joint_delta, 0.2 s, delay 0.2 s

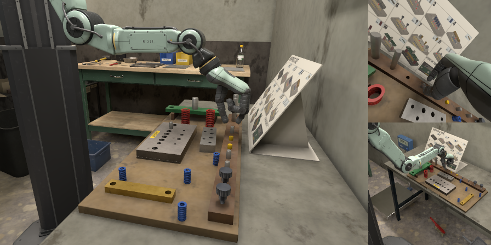R joints -53 24 67 0 -52 0, 472 542 87, 2 2 -100, 61 80 3, 9, tips 19 37 149, 21 76 150, 8 52 90, -13 48 80. Torso joints 839. Base. Camera 1065 107 321, -86 39 -33, 41 91 2

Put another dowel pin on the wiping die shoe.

R498504490496516509499t500500500i501499500m500500500r500500500 B500500500
